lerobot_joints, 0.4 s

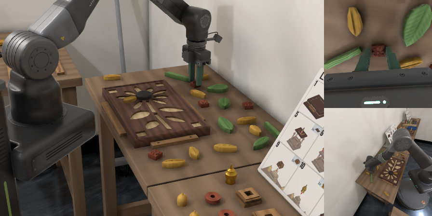R joints 17 58 70 0 51 10, 605 -238 25, 0 0 -100, -46 -89 0, 34. Torso joints 424. Camera -822 -928 679, 78 45 -44, 50 -86 0
{"j1.pos": 17.3, "j2.pos": 58.3, "j3.pos": 70.2, "j4.pos": -0.1, "j5.pos": 51.4, "j6.pos": 10.2, "grip.pos": 31, "t1.pos": 423.8}

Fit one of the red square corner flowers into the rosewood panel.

{"j1.pos": 17.3, "j2.pos": 57.1, "j3.pos": 70.3, "j4.pos": -0.1, "j5.pos": 52.7, "j6.pos": 10.2, "grip.pos": 19, "t1.pos": 423.8}
